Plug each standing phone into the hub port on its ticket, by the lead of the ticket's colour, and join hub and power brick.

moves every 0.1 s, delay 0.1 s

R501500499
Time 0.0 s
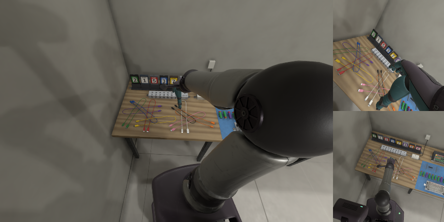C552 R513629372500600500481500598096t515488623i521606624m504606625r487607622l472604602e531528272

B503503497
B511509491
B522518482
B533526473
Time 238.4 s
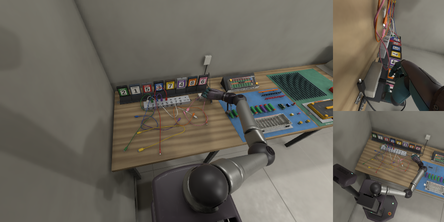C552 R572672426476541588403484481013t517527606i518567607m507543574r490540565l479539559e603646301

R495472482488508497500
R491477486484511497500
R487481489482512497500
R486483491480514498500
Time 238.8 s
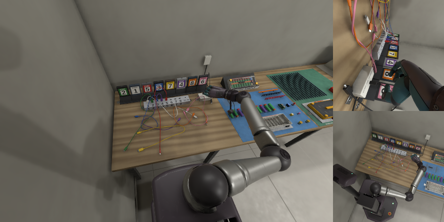C552 R572663421484552584402485491013t517527606i518567607m507543574r490540566l479539560e609635294

R484485492480514498500e506440503
R484486492479515499500e501438507
R483488492479514500500
R482488492479514501500
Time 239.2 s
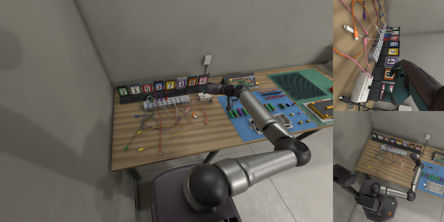C552 R568659418497569572401487508013t517527606i518567607m507543574r490540566l479539560e612617294

R482491492479514502500
R482492492479515503500
R482493491479515504500
R482495491480515504500
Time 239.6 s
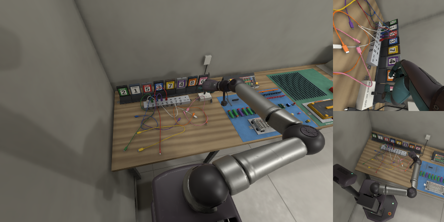C552 R563657415506585552405489528013t517527606i518567607m507543574r490540566l479539560e607594300

R483497491480514505500
R483500492480514506500
R483502492480514507500
R483504492480515508500
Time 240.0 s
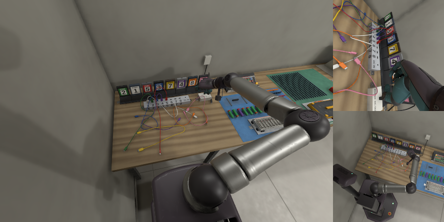C552 R558656412507594534410491543013t517527606i518567607m507543574r490540566l479539560e603586304

R483507491481515509500
R484510491481515510500
R485513492482514510500
R485515492482514511500
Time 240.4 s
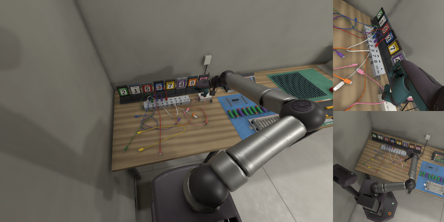C552 R553659409501599513419494558013t517527606i518567607m507543574r490540566l479539560e598580308

R486518493483514512500
R487522492483514513500
R488525492484514514500
R489528493485514514500
